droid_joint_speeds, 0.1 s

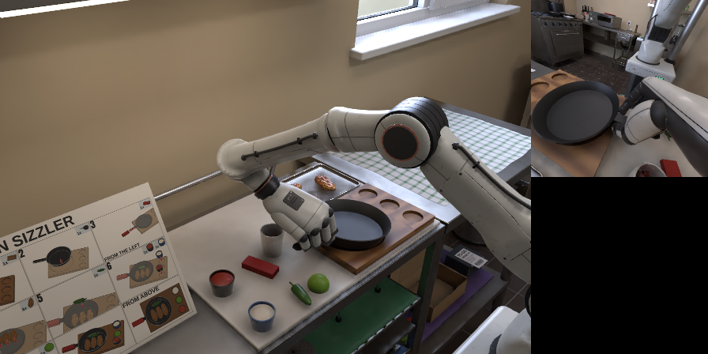R joints -13 50 70 -147 -133 64, 579 3 58, -3 -42 -91, -99 -12 9, 0, tips 20 52 175, 23 78 177, 9 64 89, -15 61 80, -31 60 72. Torso joints 529. Base. Camera -54 759 798, 64 -58 -50, -67 -75 0

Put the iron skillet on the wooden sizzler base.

[0.00, 0.00, 0.00, 0.00, 0.00, 0.00, 1.00, 0.005, -0.013, -0.003, 0.000, 0.000, 0.000, 0.000, 0.000, 0.000, 0.000, 0.000, 0.000, 0.000, 0.000, 0.000, 0.000, 0.000, 0.000, 0.00]
